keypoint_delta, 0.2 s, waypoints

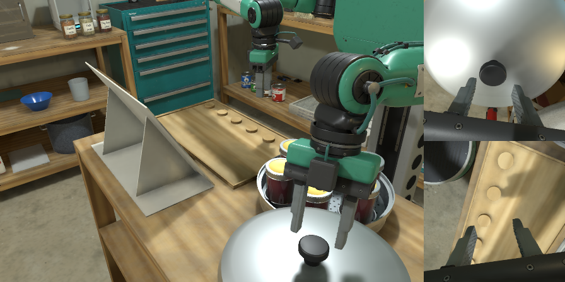R 130 375 962, 0 100 0, -44 0 -90, 53. L 132 361 374, -14 97 -22, 83 -1 -56, 53. Base. Camera 1326, -2 49 87, 100 5 0

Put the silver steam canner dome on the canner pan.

R500502499 L500501500 B500500500
